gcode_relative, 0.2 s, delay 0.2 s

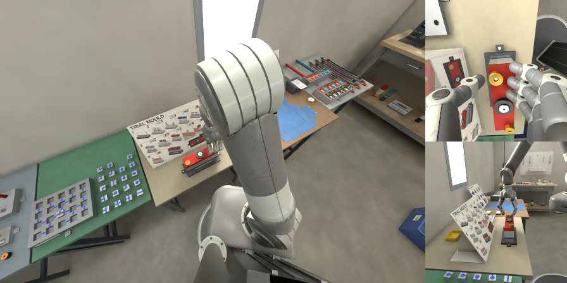R 416 244 144, 0 0 -100, -84 -54 0, 42, tips 0 -33 176, 30 32 178, 0 32 178, -30 32 178. Base. Camera 8 169 859, 51 9 -85, 17 -99 0

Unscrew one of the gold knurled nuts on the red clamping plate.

G91 G1 X0.0 Y0.0 Z0.0 A0.0 B0.0 C0.0 S41.2
M100 (thumb) 0.0 2.2 0.0
M100 (index) 0.0 -2.2 0.0
M100 (middle) 0.0 -2.2 0.0
M100 (ring) 0.0 -2.2 0.0
